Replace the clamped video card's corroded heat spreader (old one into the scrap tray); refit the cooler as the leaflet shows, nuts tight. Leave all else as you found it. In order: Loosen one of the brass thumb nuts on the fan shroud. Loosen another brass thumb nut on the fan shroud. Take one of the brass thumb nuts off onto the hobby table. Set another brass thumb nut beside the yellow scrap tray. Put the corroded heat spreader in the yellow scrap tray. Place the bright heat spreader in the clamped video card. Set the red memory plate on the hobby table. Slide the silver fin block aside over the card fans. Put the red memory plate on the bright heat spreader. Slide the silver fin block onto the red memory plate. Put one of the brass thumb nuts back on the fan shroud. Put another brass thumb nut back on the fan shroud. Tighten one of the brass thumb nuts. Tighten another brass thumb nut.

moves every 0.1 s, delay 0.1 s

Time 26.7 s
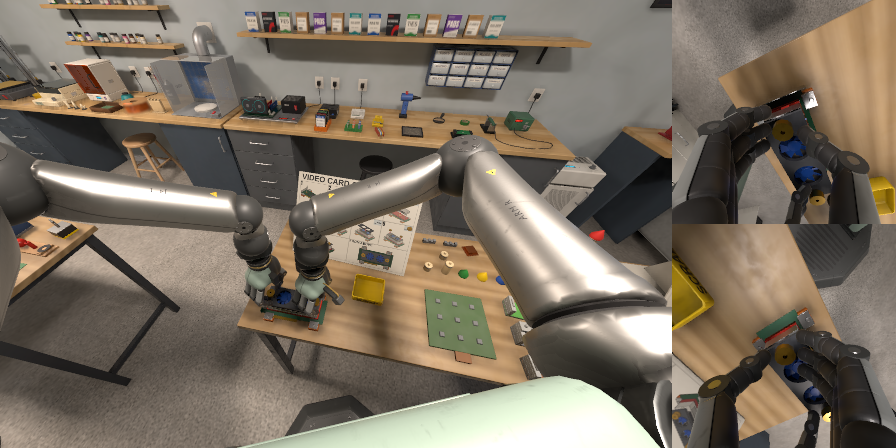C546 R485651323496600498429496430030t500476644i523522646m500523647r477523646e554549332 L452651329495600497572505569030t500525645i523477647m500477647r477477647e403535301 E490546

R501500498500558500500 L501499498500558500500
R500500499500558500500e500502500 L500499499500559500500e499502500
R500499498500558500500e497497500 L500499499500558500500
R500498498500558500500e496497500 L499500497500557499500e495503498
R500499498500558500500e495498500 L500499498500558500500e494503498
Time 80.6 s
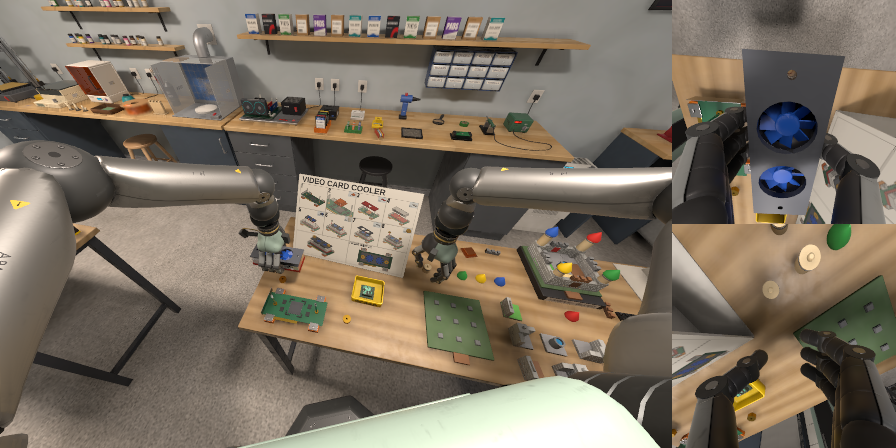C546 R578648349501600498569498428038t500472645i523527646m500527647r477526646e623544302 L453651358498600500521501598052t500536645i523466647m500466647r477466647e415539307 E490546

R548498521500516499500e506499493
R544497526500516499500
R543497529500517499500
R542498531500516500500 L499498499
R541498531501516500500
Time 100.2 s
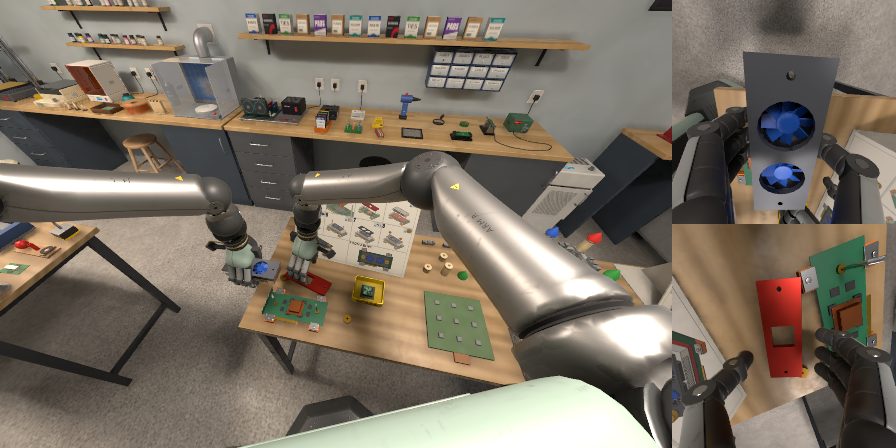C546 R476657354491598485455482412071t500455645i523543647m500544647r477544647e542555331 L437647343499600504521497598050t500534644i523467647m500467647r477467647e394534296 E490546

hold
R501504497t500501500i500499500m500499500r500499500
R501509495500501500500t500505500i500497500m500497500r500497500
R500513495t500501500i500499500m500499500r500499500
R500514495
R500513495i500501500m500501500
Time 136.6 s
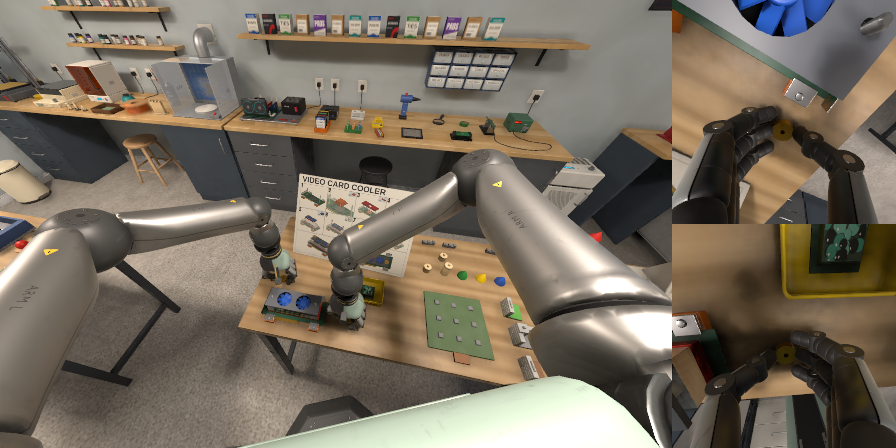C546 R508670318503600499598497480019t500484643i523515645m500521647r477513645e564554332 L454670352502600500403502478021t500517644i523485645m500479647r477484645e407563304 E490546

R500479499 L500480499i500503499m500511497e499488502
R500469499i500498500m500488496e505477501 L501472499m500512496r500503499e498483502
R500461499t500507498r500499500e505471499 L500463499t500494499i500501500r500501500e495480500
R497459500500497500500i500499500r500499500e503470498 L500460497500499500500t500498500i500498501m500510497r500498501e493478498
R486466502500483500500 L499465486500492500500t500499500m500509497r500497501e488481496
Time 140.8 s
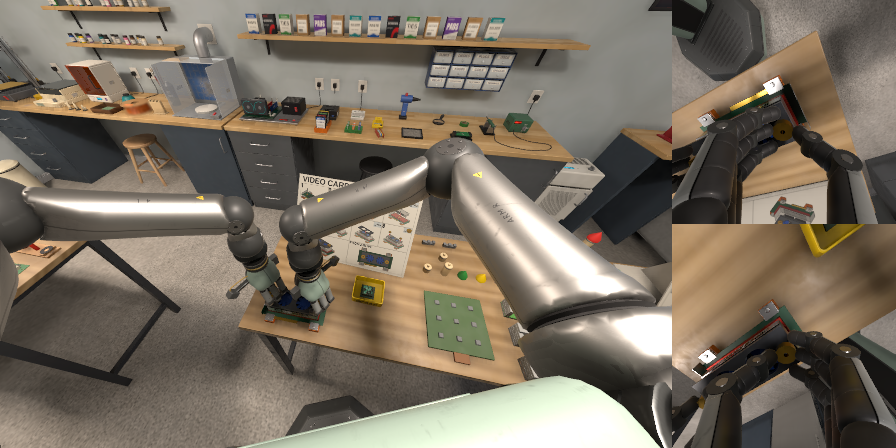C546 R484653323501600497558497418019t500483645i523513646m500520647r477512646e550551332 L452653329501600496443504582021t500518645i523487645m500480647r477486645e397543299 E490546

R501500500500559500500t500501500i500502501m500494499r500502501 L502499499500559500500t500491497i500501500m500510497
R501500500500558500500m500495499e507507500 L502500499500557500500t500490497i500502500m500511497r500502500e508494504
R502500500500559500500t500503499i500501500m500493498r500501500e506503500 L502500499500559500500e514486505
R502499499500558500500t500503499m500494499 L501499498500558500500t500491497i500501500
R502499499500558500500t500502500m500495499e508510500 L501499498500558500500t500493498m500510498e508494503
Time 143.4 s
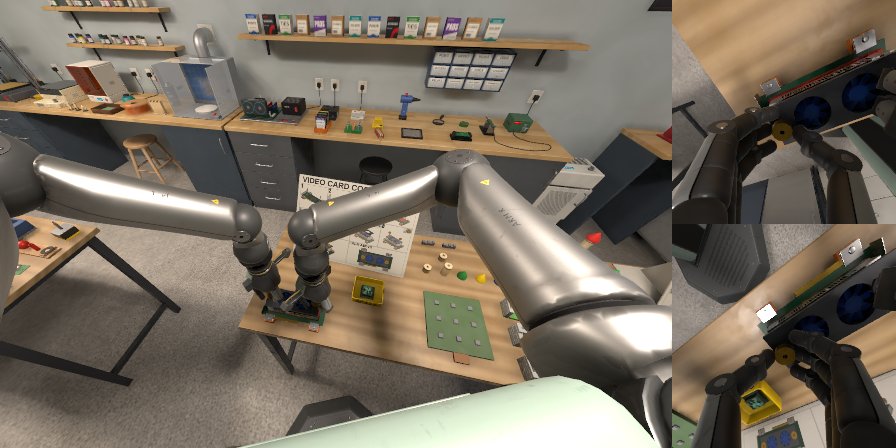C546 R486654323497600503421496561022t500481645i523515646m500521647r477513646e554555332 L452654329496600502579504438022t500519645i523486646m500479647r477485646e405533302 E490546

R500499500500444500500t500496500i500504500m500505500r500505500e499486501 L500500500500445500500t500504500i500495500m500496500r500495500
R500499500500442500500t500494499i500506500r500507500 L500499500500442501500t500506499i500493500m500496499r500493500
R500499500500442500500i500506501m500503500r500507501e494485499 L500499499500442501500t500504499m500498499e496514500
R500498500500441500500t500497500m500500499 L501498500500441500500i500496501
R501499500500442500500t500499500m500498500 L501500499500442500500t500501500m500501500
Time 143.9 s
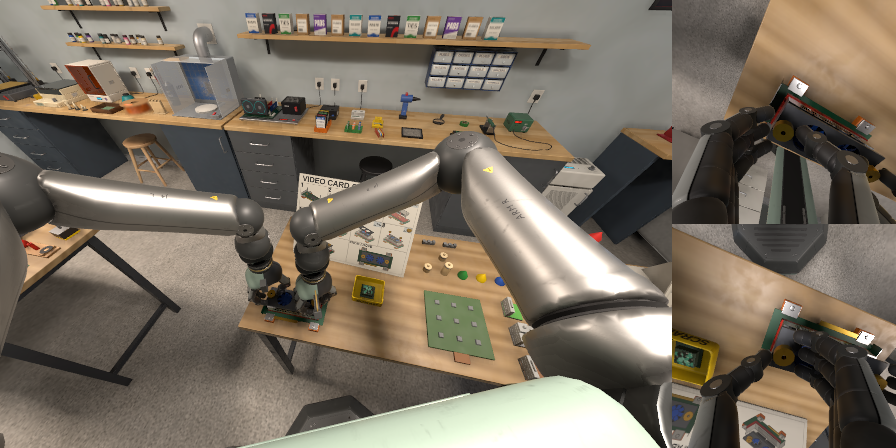C546 R485653323496600499410496456032t500475645i523521646m500525647r477521646e551545332 L452653329495600498590505543031t500524645i523479646m500476647r477479646e401541301 E490546

R501500499500441500500e490485498 L499500499500441500500e494514497
R500499500500442500500r500501500 L499499499500442500500i500499500
R500499499500441500500 L500499499500441501500
R500499499500441500500e484483495 L500500499500440501500
R500499499500441500500 L500500499500441500500
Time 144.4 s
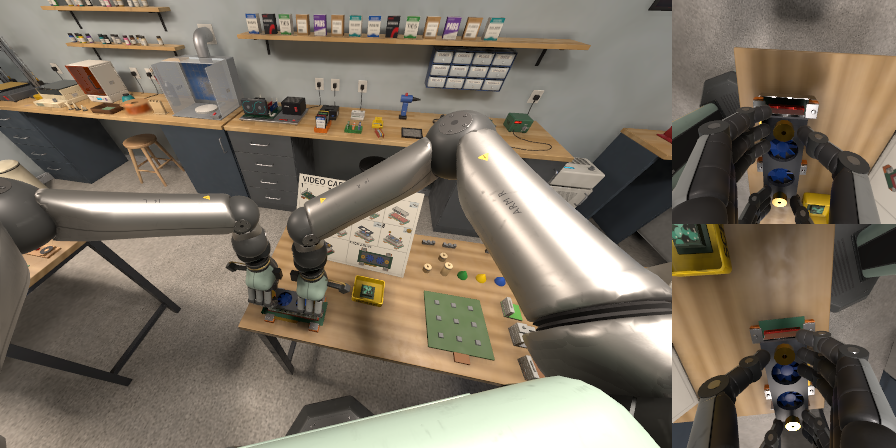C546 R485653323499600497500497400031t500475645i523522647m500523647r477523647e545536330 L452653329499600496501504600031t500525645i523477647m500477647r477478646e396549299 E490546

R500499499500442500500 L500499499500442500500e492512496
R500499499500441500500 L500499498500441500500
R500499499500442500500e482483492 L500499498500443500500
R501499498500442500500e490491496 L500499498500442500500
R501499498500442500500 L501500499500441501500e499503499
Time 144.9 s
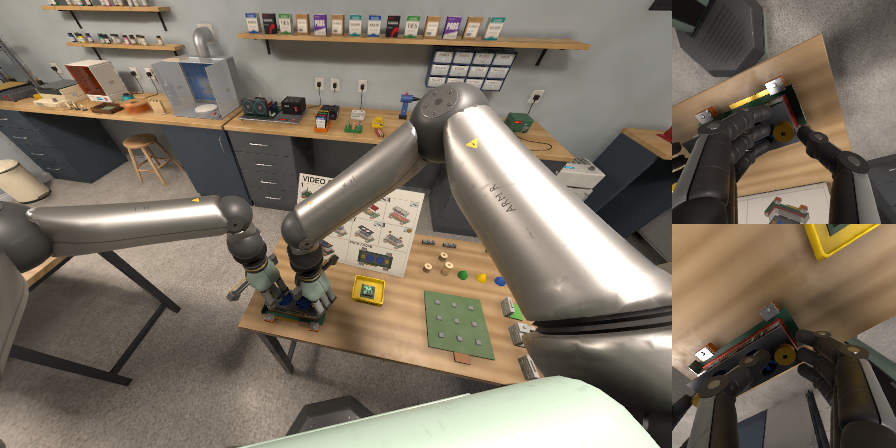C546 R485653323502600498584497446031t500475645i523522647m500523647r477523647e537529327 L452653329502600498417503556031t500525645i523477647m500477647r477478646e392554296 E490546

R501500498500443500500e497499499 L502500499500442501500e501498501
R501499499500442501500 L502499499500443500500
R502500499500442500500 L501499498500443500500e498509498
R501499499500451500500 L501499498500451500500
R501499498500474500500 L500499498500474500500
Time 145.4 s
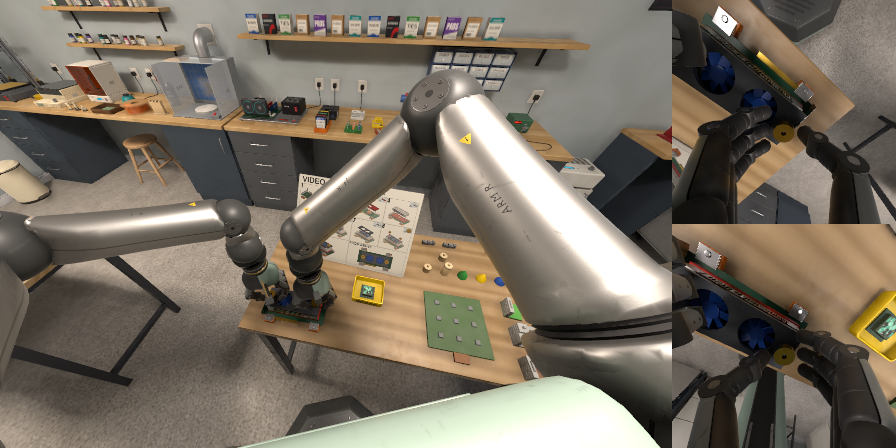C546 R485653323502600502581497559031t500475645i523522647m500523647r477523647e532524324 L452654329502600502418502443031t500525645i523477647m500477647r477478646e390557295 E490546

R501499499 L500499498500492500500
hold
L502499500
hold
hold
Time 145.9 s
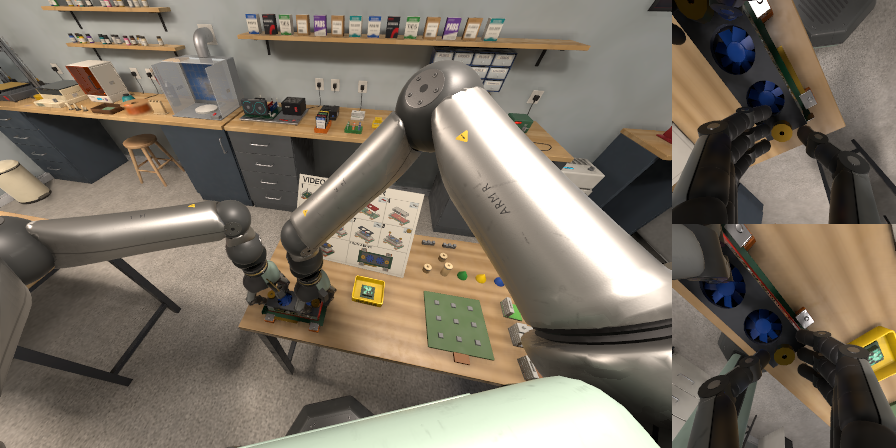C546 R485653323502600502572497569031t500475645i523522647m500523647r477523647e532523324 L452654328501600502427503431031t500525645i523477647m500477647r477478646e390558295 E490546

L501499499
L502499499
R502500499
hold
hold
Rt500501500i500499500m500498500r500499500e504504502 Li500501500m500501500e503495501
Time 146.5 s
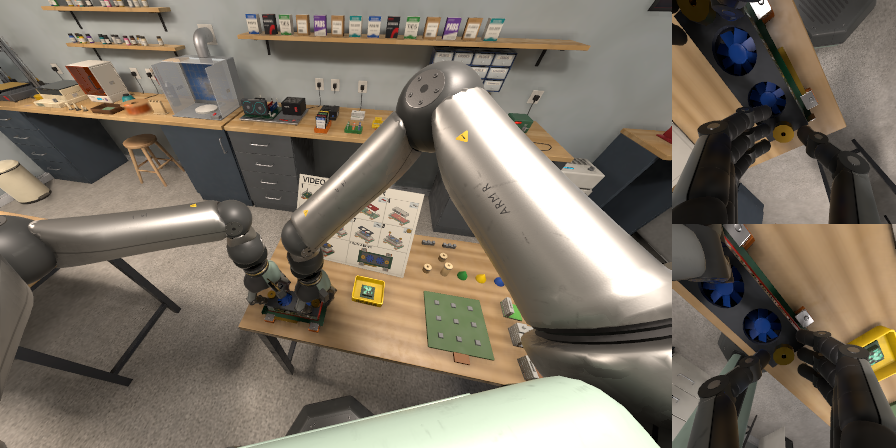C546 R485653323502600502572497569031t500475645i523522647m500523647r477523647e532524324 L452654328501600502427503432031t500525645i523477647m500477647r477478646e391558295 E490546

R500499499t500504500i500495500m500495500r500496500 Lt500496500i500504500m500505500r500503500
R501499499500501500500t500505500m500494500r500495500e506508504 L501499500500501500500i500505500r500504500e504492501
Rt500505500i500495500m500495500r500495500e507509505 L501499500500502500500t500496500i500505500m500505500e503491503
R501500499500503500500t500505500m500499500r500496500 L501499500500503500500t500496500i500504500m500504500r500504500e503495503
R500499499500505500500t500501499m500498499r500500499 L501499499500505500500t500499500i500501500m500501500r500500501
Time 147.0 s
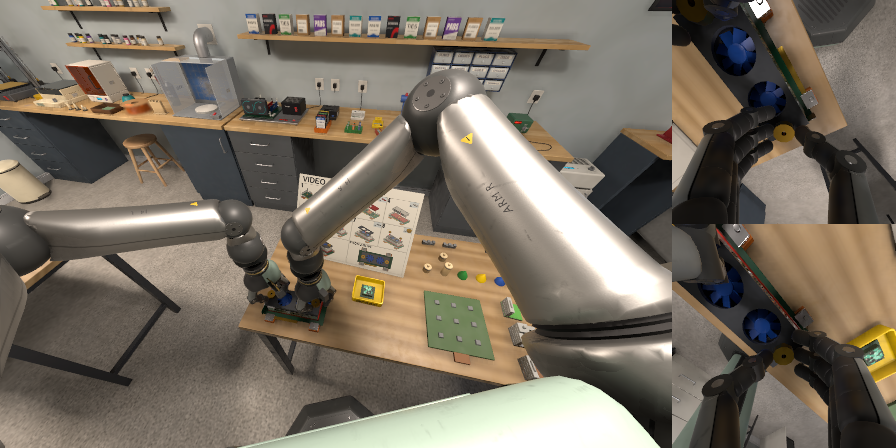C546 R485653323502600502574497567021t500479645i523517647m500518647r477518647e535526326 L452653329501600502425502433022t500521645i523482647m500482647r477481646e391553296 E490546

R501499499500512500500t500506498i500497499m500496498r500498499 L500499498500512500500t500494498i500503499m500503499r500502500
R501499499500521500500t500511496i500495498m500492497r500496498 L500499499500521500500t500488496i500505498m500506498r500504498
R500500499500534500500t500513495i500494497m500491497r500494498 L500500500500534500500t500486495i500506498m500509497r500506498
R501499500500546500500t500513495i500494498m500490497r500494498 L501499500500545500500r500505498e504490504
R501499500501552500500m500488497r500496499 L502499500500551500500i500504499m500511496r500505499
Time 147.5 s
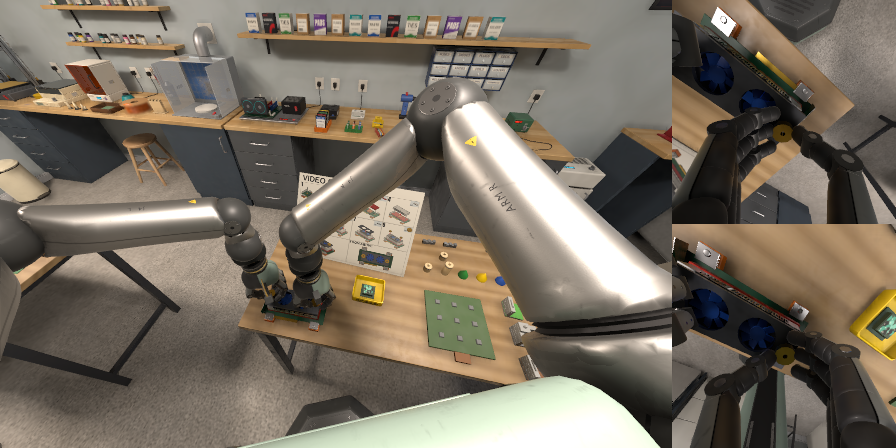C546 R485653323503600500597497522018t500483644i523511644m500519647r477512644e539530328 L452653329502600500402502478018t500517644i523488645m500481647r477486645e392551297 E490546

R502500500501553500500t500511496 L502499500500554500500m500512496
R502499500500554500500 L502499500500555500500r500502500
R502499500500554500500t500509497r500500501 L503499500500554500500t500490497
R502499499500554500500t500508497i500500501m500489497e511515504 L503499500500554500500t500491497m500511497r500499500
R502499499500555500500t500507498i500501501m500490497r500501501 L503499499500555499500t500492497i500499500
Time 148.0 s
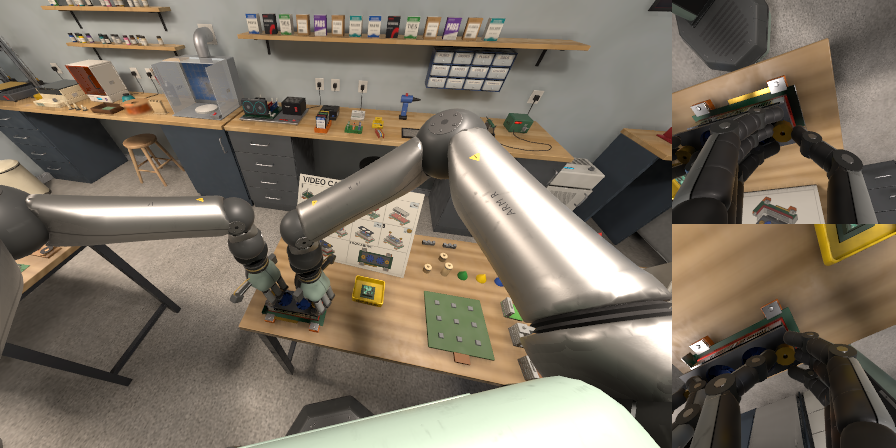C546 R485653323502600497570497429018t500483644i523509644m500519647r477511645e545540331 L452654329501600497430503571018t500517644i523490644m500481647r477489644e396546299 E490546

R502500499501555500500t500506498i500502501m500491498 L503499499500555499500t500493498i500499501m500509498r500498501
R502500499501555500500t500505499m500492498r500502501 L503499499501555500500t500494498i500498501
R502499499500553500500t500504499i500502501m500493498e510513502 L503499499501554500500
R502500499500554501500t500503499i500502501r500503501e509508501 L503499498500554500500t500495498m500508497r500499500
R502500499500555500500t500503499i500503500m500494498 L503499498500555500500t500496499m500507498
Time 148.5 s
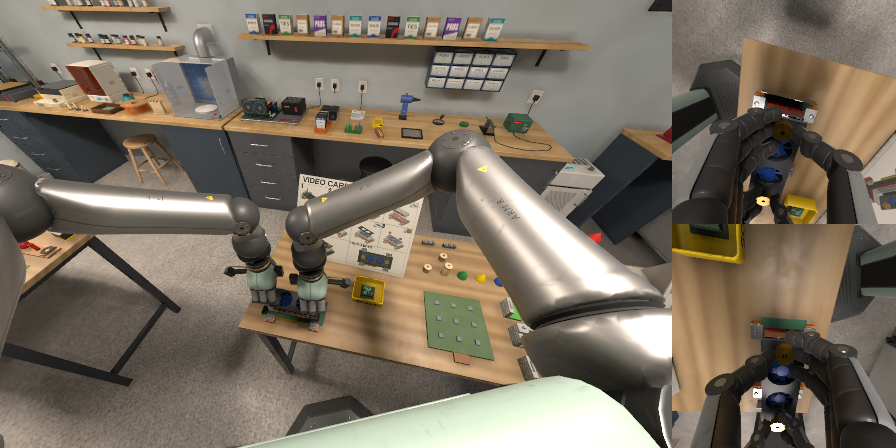C546 R485654323498600497476496403019t500482645i523511646m500518647r477513646e551547332 L452654329498600496525504597019t500517644i523489645m500481647r477487645e401541301 E490546

R502499498500555500500t500502499i500502500r500502500e509512501 L503499498500556500500i500499501r500498501
R502500498500555500500t500501499i500502500m500495498r500502500 L502499498500556500500t500496499m500509498
R501500498500554500500t500503499m500494498r500501500 L502499498500554500500m500509497r500499500
R501499498500554500500t500506498i500499500m500492498r500499500e505513500 L502500498500554500500m500508498e502500501
R501499498501554500500t500509497i500497499m500491497r500497499e502508500 L501499498500554500500t500497499i500499500m500507498
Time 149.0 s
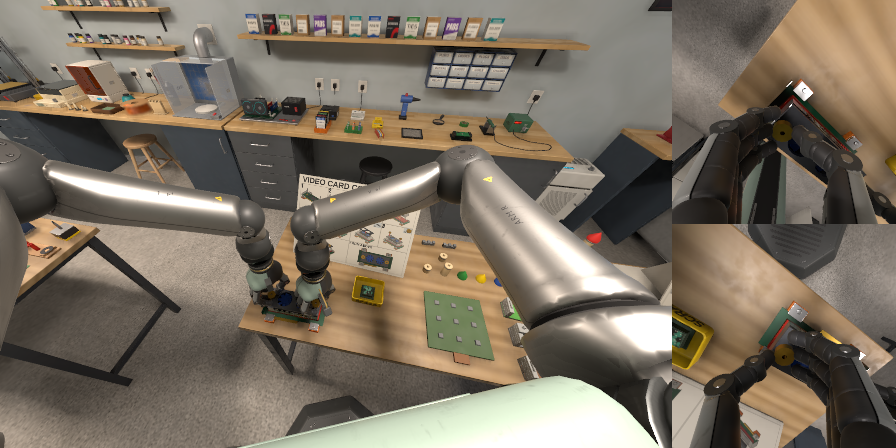C546 R485653323496600499404496472020t500481645i523513646m500518647r477515646e555554332 L452654329495600498596505527019t500517644i523488646m500481647r477486645e405535302 E490546

R501500498501554500500t500510496i500496499m500490497r500496499e499502500 L501499498500554500500t500498500e496503499
R500499498500555500500t500509497e496495500 L501499498500555500500r500499501
R500499499500555500500t500507498i500499500r500499500 L500500498500555499500
R500499499500552500500t500506498e497505500 L500500498500551500500
R500499499500532500500t500506498i500501500m500492497r500501500 L501500499500532500500t500498499m500506498
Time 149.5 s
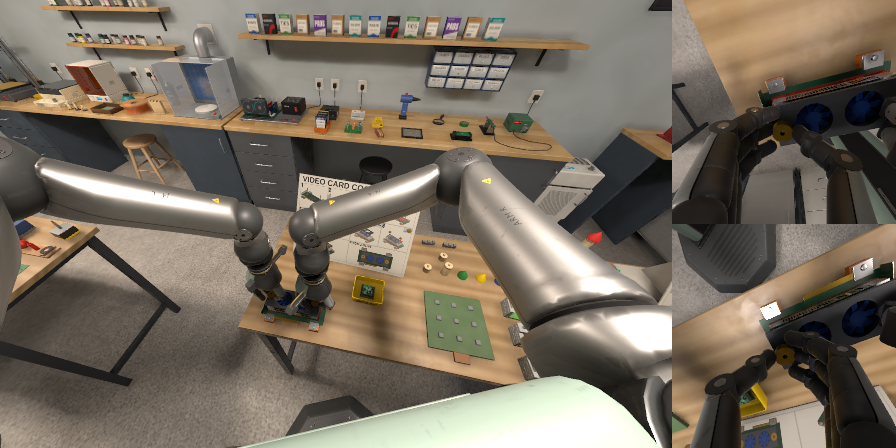C546 R486652323497600502425496566019t500482644i523510645m500519647r477511645e554554332 L452653329496600502575505434020t500518645i523487646m500481647r477485646e405532302 E490546

R500499499500512500500t500504499i500501501m500492498 L501499499500512500500t500499499i500499500r500499500
Ri500502501r500502501
Rt500503499 Lm500505499
R500499499500499500500t500503499m500495498 L501499499500499500500t500499500
R500499499500495500500t500501500i500499500m500498500r500500499 L501499499500495500500m500501500
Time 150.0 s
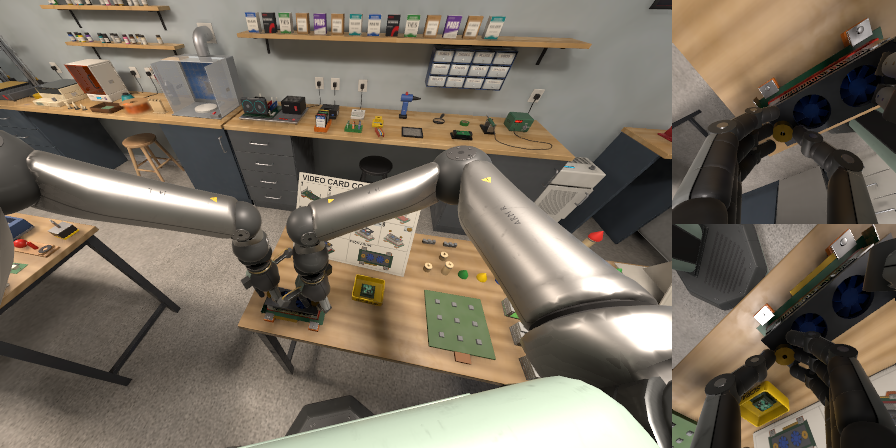C546 R485652323497600503432496573019t500481645i523512646m500518647r477513646e554553332 L452652329496600502567504426020t500519645i523486646m500481647r477484646e405531301 E490546

R501500499500489500500t500501500m500501500r500499499 L501500499500489500500t500501500m500499500
R501500499500478500500t500499500i500500499r500500499 L501500499500478500500
R501499499500466500500i500501500m500501500r500501500 L500499500500466500500i500499500m500499500r500499500
R500499500500455501500t500499500i500502500m500501500r500502500e499489499 L500499500500455500500t500502500i500498500r500498500
R501499500500447500500t500497499i500504500m500503499r500504500 L500499499500447500500t500504500i500496500m500497499r500496500
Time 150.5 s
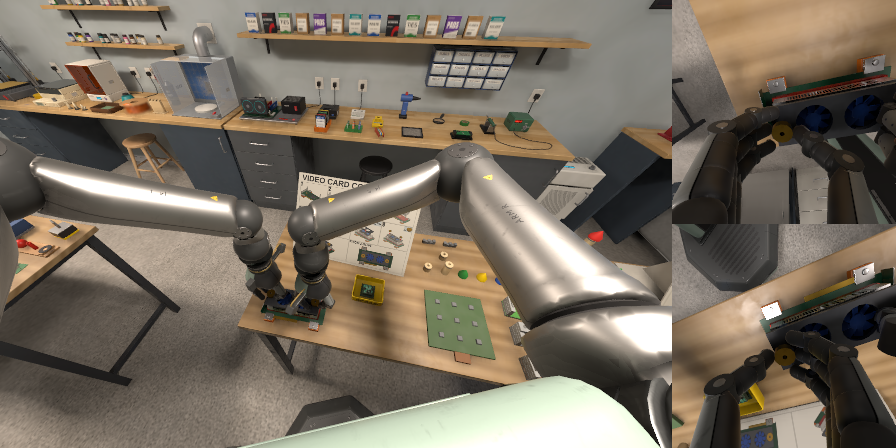C546 R485652323496600501408496540023t500480645i523511645m500520648r477513645e554552332 L452652329495600501591504460023t500520645i523486646m500479648r477484646e404533302 E490546

R501499500500443500500t500494499i500509500m500505499r500507500 L500500499500443500500t500505500i500493500m500496499r500494500e497514501
R500499499500442500500t500495500i500509501m500503499r500507501 L500499500500442501500i500493500m500497499
R500500500500442500500t500497500i500508501m500501500r500506501 L501499500500442501500m500500499
R501500500500442500500r500504501e491485498 L501500499500442500500m500501500
R500499500500443500500 L500500499500443500500
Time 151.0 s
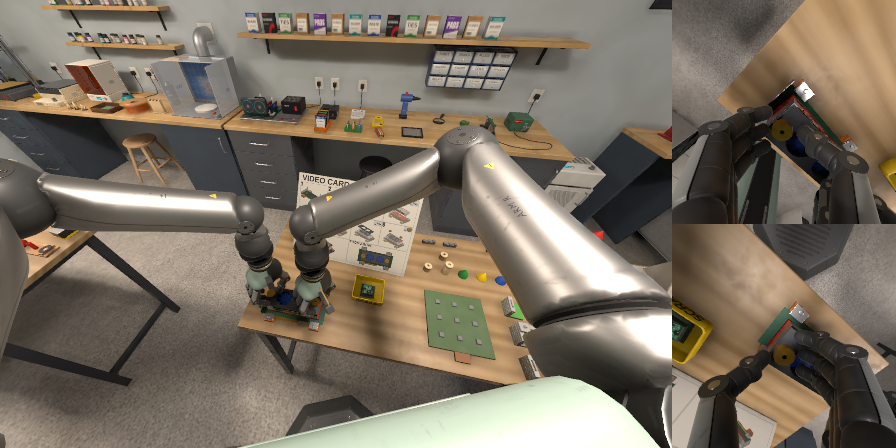C546 R485652323497600498428496431031t500475645i523522646m500524647r477521646e551543332 L452652329496600497573505569031t500525645i523478646m500476646r477478646e400542301 E490546

R500498499500441500500 L499499499500442500500e493512497
R500499499500442500500r500501501 L499499499500442501500
R500500499500442500500e487483496 L500499499500442501500
R500500499500442500500 L500499499500442500500
R500499499500442500500 L500499499500442500500
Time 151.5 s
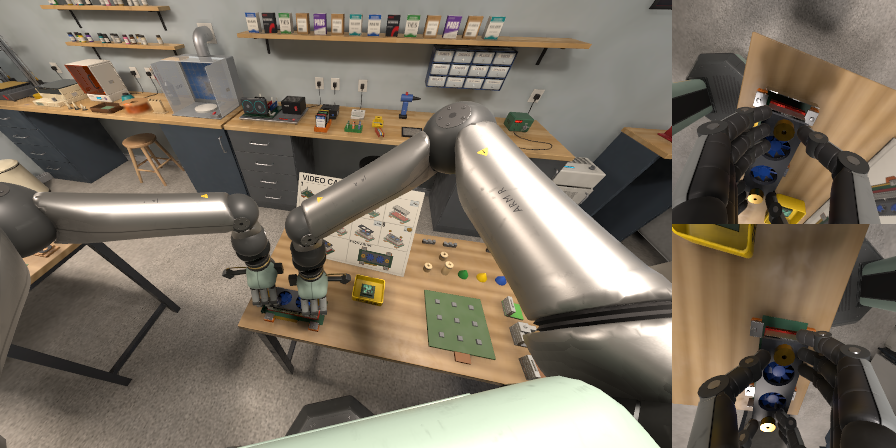C546 R485652323500600497529497404031t500475645i523522646m500523647r477523647e544534329 L452652329500600496472504596031t500525645i523477646m500477647r477478646e395549298 E490546

R500499499500443500500e484484493 L500500498500443500500e494510496
R501499499500443500500 L500500499500442501500
R501499498500443500500 L501499499500443501500
R501499498500442500500e491493496 L501499498500442500500e497501498
R501499499500443500500 L501499498500443500500
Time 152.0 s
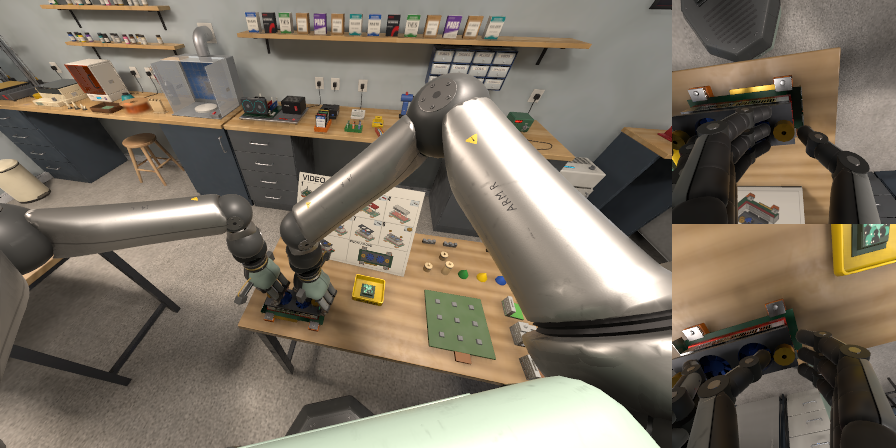C546 R485652323503600500598497482031t500475645i523522646m500523647r477523647e536526326 L452652329502600499402503520031t500525645i523477646m500477647r477478646e392553296 E490546

R501499499500443500500e499500500 L501498499500443500500e498504498
R501499498500442500500e501503501 L501500498500442500500e500499500
R501500498500446500500e502502501 L501499499500446500500e502496502
R501500499500467500500 L502499499500467500500
R501499499500488500500 L501499498500488500500
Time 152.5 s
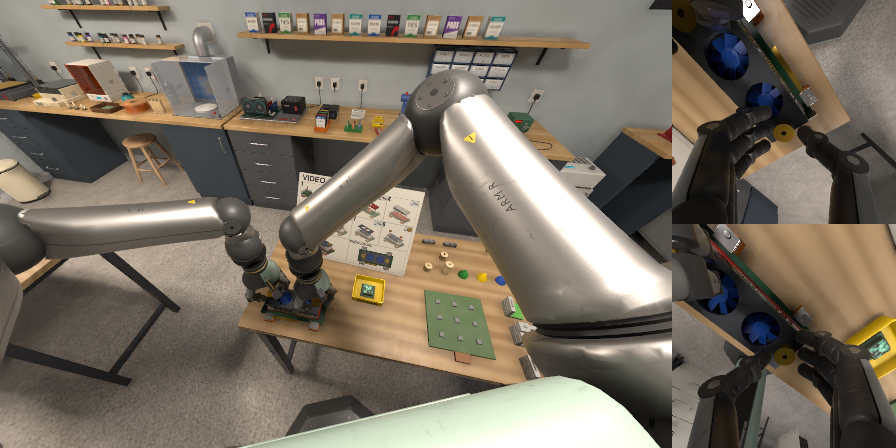C546 R485652323502600503573497568031t500475645i523522646m500523647r477523647e536526326 L452652329502600502426503433031t500525645i523477646m500477647r477478646e391553296 E490546

hold
hold
Rt500501501i500499501m500498500r500498500 Lt500498500m500502500r500501500
Rt500504501i500496501m500495500r500494500 L501499500t500495500i500504500m500505500r500504500
R501499499500501501500t500504500m500495500 L501499500500501501500m500505500
R501499499500502501500t500506500i500494500m500495500r500495500 L501499499500502501500t500495500m500505500r500504501
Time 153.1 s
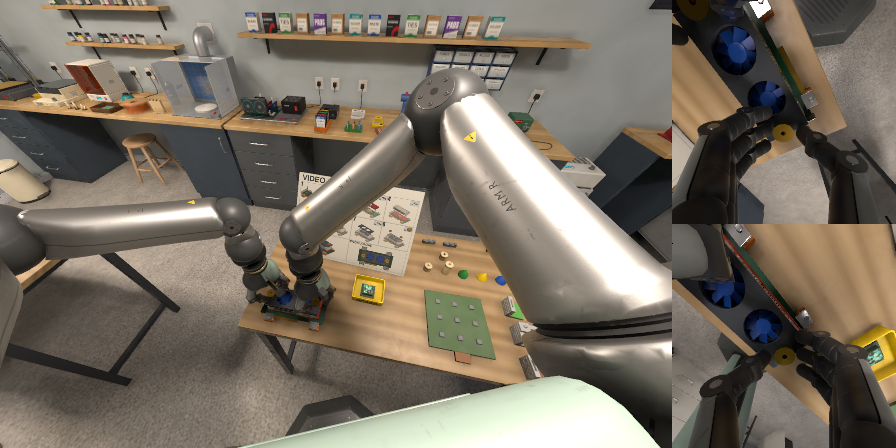C546 R485652323502600503572497569025t500477645i523520647m500520647r477519647e536526326 L452652329501600502427502432024t500522645i523480646m500480647r477480646e391553296 E490546

R501500499500503500500t500503499i500498499m500498499r500498499 L501499499500503500500t500496500i500504500m500504500r500504500
R501500499500505500500t500507498i500497499m500497499r500497499 L500499499500505500500t500498499i500500501m500502499r500501500
R500499499500512500500t500511496i500495498m500494498r500495498 L500500499500512500500t500493497i500502499m500504498r500502498
R500499499500521500500t500513495i500494498m500492498r500494498 L501500499500521500500t500488495i500504498m500507497r500504498
R501499500500535500500m500492497 L501499500500534500500t500487495i500505498m500509497r500505498
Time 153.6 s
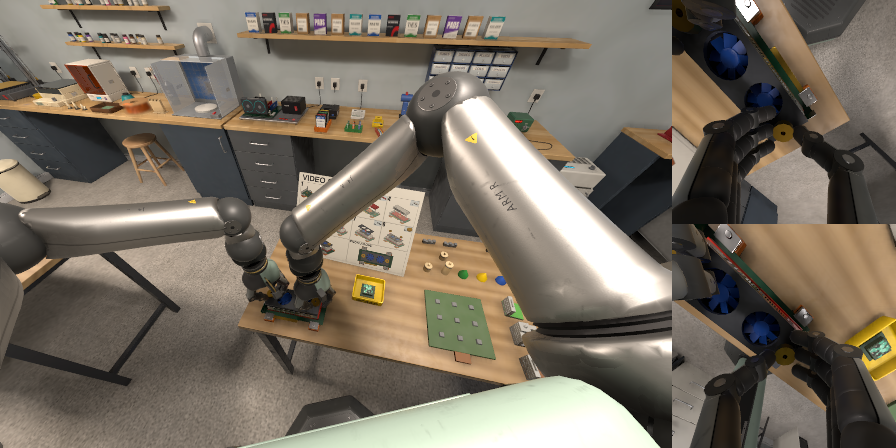C546 R485652323502600502585497553019t500483644i523514645m500519647r477513645e537527327 L452652329502600501415502448019t500518644i523483645m500481647r477484645e391552296 E490546

R502499500500545500500t500512496i500495499m500489497r500496499 L501499500500545500500i500505499m500510497r500505499e503491503
R502499500500551500500t500510497i500497500 L502499500500552500500m500511497
R502499500500554500500t500509497i500499500 L502498500500554500500t500489496
R502499500500554500500t500508497m500492497r500500501e509514505 L502498500500553500500t500488496m500512497e506488505
R502499500500555500500t500505498i500502501m500493498r500502501 L502499500500555500500i500501500r500501500
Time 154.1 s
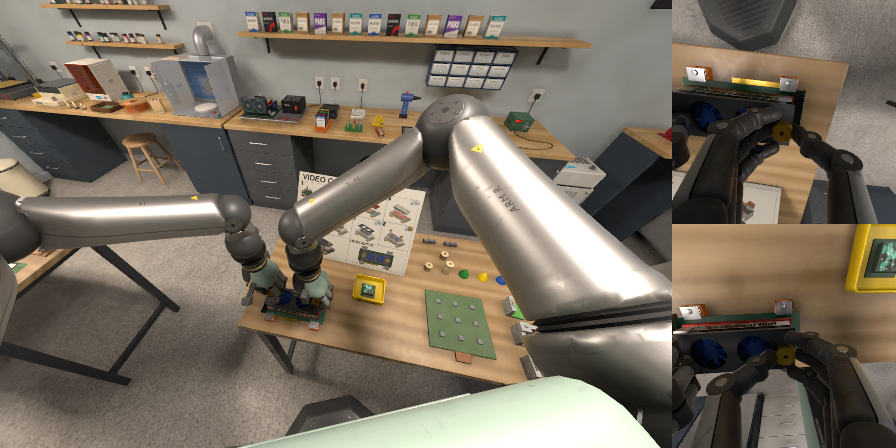C546 R485651323503600498593497463019t500483644i523510645m500519647r477510644e543535329 L452652329502600498407503538018t500517644i523488644m500480647r477489644e394547297 E490546

R502500499500554500500t500503499i500503501m500494499r500503501 L503499499500555500500t500489496
R502499499500555500500t500502499i500504501m500495499r500503501 L503499499500555500500t500490496e511488506
R502499499500555500500t500501500r500503501 L503499499500555500500t500492497i500499500m500510497r500499500
R502499499501555500500 L503499498500555500500t500493498i500498501m500509498r500498501
R502499498501553500500t500503499m500494498e510513502 L502499498500554500500t500494498m500508498e511488505
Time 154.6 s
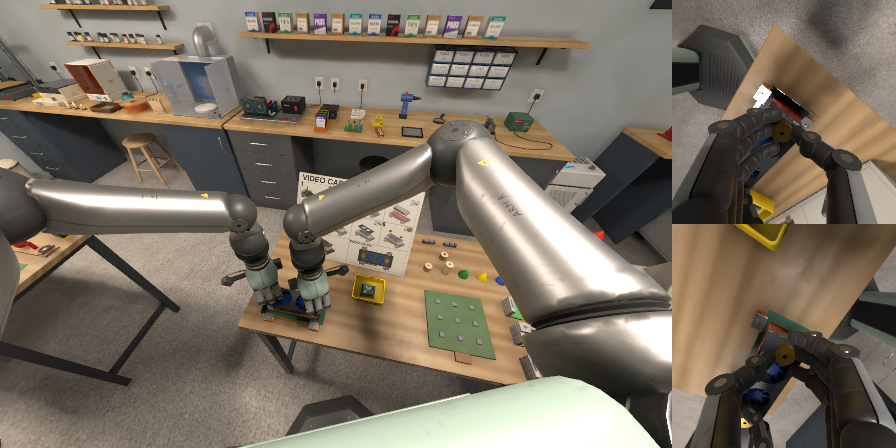C546 R485651323500600497516497401020t500481645i523514646m500519647r477513646e550544332 L452652329499600496485504599019t500517644i523488645m500481647r477489644e399541300 E490546

R501500498500554500500 L502499498500555499500t500495498i500498501m500509497r500498501
R501500499500555500500t500505498i500499500 L502499498500555500500m500507498
R501499499500554500500r500499500e508513501 L502499498500554500500t500496499i500498501r500498501e513485504
R501499498500555500500m500494499 L502499498500555500500t500496499e509491503
R501499498500555500500t500506498 L501499498500555500500m500508498e505498502
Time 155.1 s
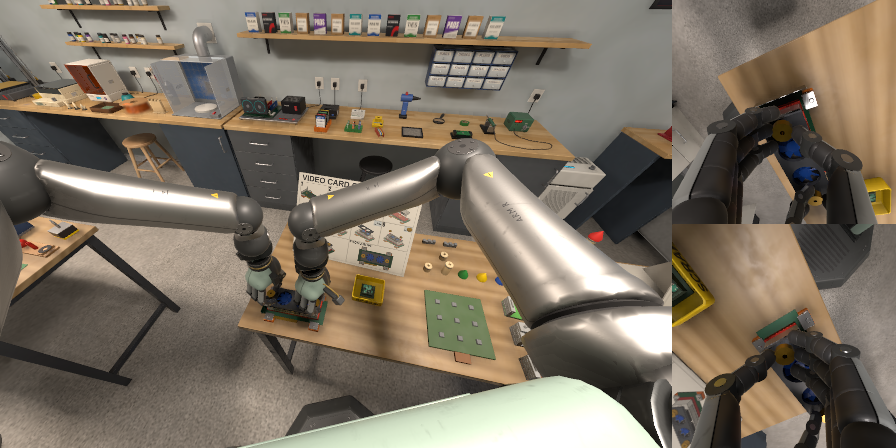C546 R485652323497600498424496435020t500482645i523513646m500519647r477513646e554552332 L452652329496600497577505564020t500518645i523486646m500480647r477486646e404534302 E490546

R500499498500555500500e502502500 L501499498500554500500i500499500m500507498e501502501
R500499498500554500500t500505499m500493498e500499500 L500499498500554500500t500497499r500499500e499502500
R500499498500555500500t500504499m500494498e500502500 L500499498500555499500t500498499i500499500m500506498
R500499498500554500500m500495498e498499500 L500499498500554499500i500499500r500499500e498501499
R500499498501555500500t500504499i500501500r500501500 L500499499501555500500m500507498
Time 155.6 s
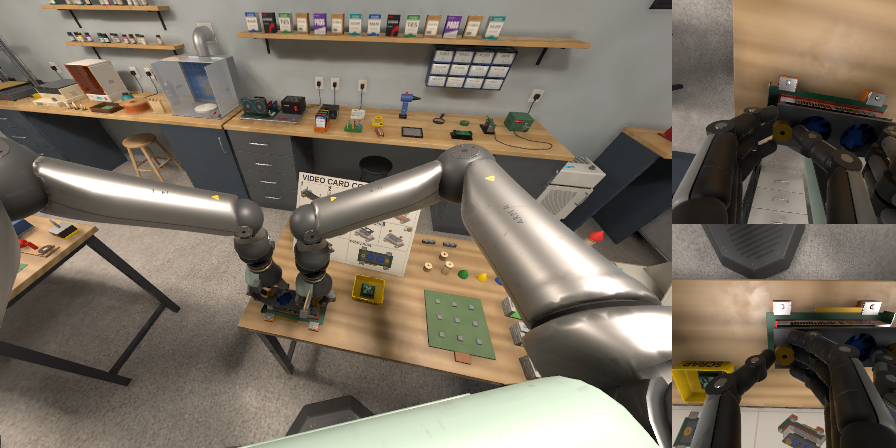C546 R485652323496600501405496532020t500481645i523513646m500519647r477513646e555552332 L452652329495600500595505468020t500518645i523484646m500481647r477485646e404534302 E490546

R500499498501551500500t500503499e497506500 L500499499501551500500t500495499m500508498
R500499499500531500500t500502499 L501499499500531500500t500494498i500501499r500501499
R500499499500512500500 L501499499500512500500t500492497i500502499m500508497r500502499
Rt500503499
Rt500505498i500499500m500494498r500499500 Lt500494498m500509497
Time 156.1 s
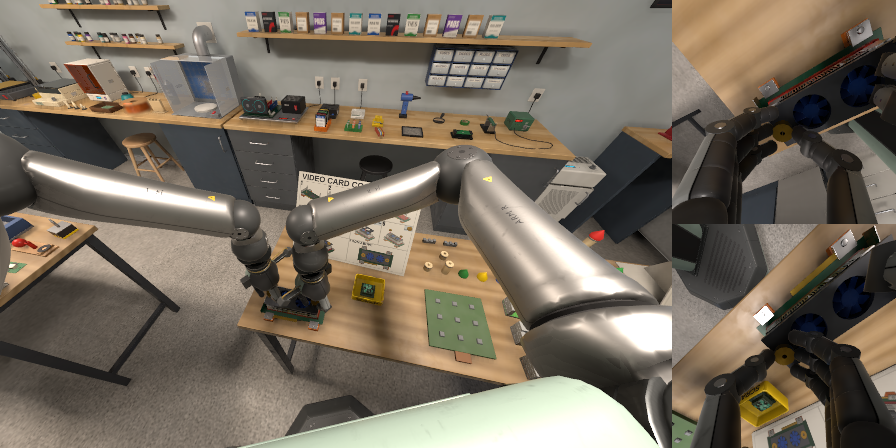C546 R485651323497600503432496573020t500481645i523514646m500519647r477514646e554553332 L452651329496600502568504427019t500518645i523485645m500481647r477486645e404531301 E490546

R501499499500499500500t500505499m500495499 L500499500500499500500t500495499m500507498
R501499499500495500500t500501500m500498500r500499500 L500499500500495500500t500498500m500502500
R500499499500489500500t500499500i500501500m500501500r500501500 L501499499500489500500t500501500i500499500m500499500r500499500
R500499499500478500500i500502500r500502500 L501499499500478500500
R501499500500467500500t500498500m500501500 L500499500500467500500i500498500r500498500
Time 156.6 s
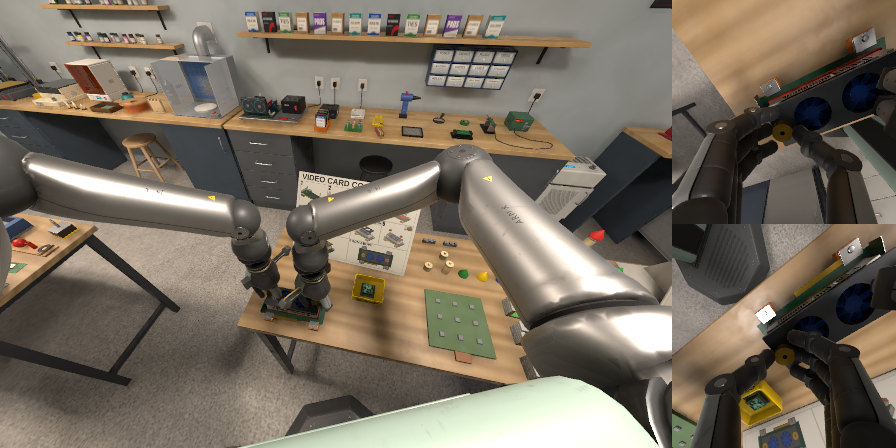C546 R485651323497600502423496564022t500480645i523514646m500520647r477513646e554553332 L452651329496600502576504435021t500518645i523485645m500480648r477486645e404531301 E490546

R501499500500455500500t500498500i500502500m500501500r500502500e500489501 L500500499500455500500t500501500i500498500m500499500r500498500
R501499499500448500500t500496500i500504500m500503500r500504500 L500499500500447500500t500503500i500496500m500497500r500496500
R501500500500443500500t500495499i500507500m500505499r500507500 L500500500500442500500t500505499i500496500m500495499r500495500
R500500500500443500500t500496500i500506501m500503500r500507501e497487500 L501500499500443501500
R500499500500442500500t500498500i500505501m500501500 L501499499500443501500t500503500i500497501m500499500r500496501
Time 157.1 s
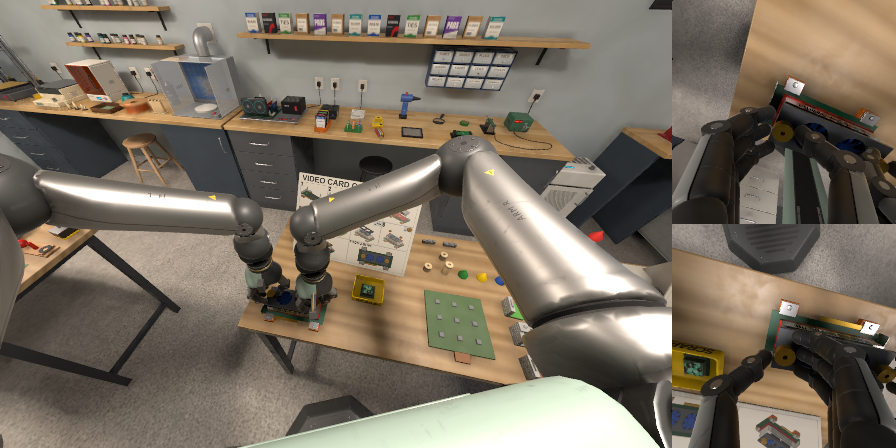C546 R485652323496600499406496467031t500476645i523520646m500524647r477520646e553547332 L452652329495600498595505532030t500523644i523481645m500475647r477481645e401540301 E490546

R501499499500442500500m500499500e491483498 L500499499500443500500i500497501m500501500r500497501
R500499499500442500500 L499500499500442500500i500497501r500497501e492512497
R499499500500443500500r500501500 L499499499500443500500
R500499500500443500500 L500499499500443500500m500501500
R500499499500443500500e486485496 L500499499500443500500
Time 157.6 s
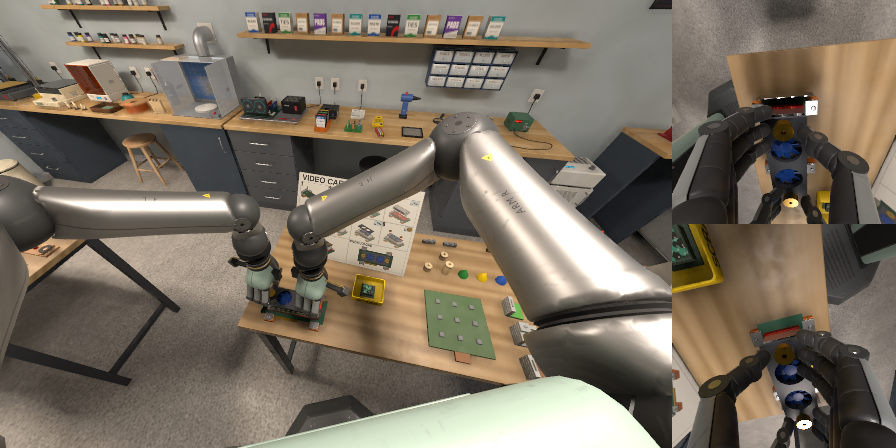C546 R485652323499600497486497401031t500475645i523522647m500523647r477523647e548538331 L452652329499600496515504599031t500524645i523478646m500476647r477478646e396547299 E490546

R500499499500443500500 L500500499500443500500
R500499499500444500500 L500500499500443501500e495511498
R500499499500444500500 L500499499500443501500r500499500
R501499499500443500500e484484493 L500499498500444500500
R501499498500443500500 L501499498500444500500e496502497
